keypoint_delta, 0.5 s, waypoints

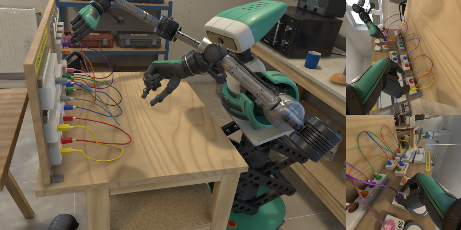R -337 345 1107, -71 68 -20, 27 0 -96, 7, tips 16 32 124, 17 64 126, 7 45 63, -10 43 57, -22 42 51. L -31 388 765, -57 71 -41, 57 0 -82, 18, tips 15 -24 124, 15 -70 125, 6 -44 74, -10 -40 66, -22 -39 60. Base. Camera 569, 4 50 87, 100 -9 0

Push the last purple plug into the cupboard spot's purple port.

R594478526498500510504500489t499491500i498506499m499499511r500498506l501498505 L501500500497501504502501497t500501500i500500500m500500500r500500499l500500500 B500500500
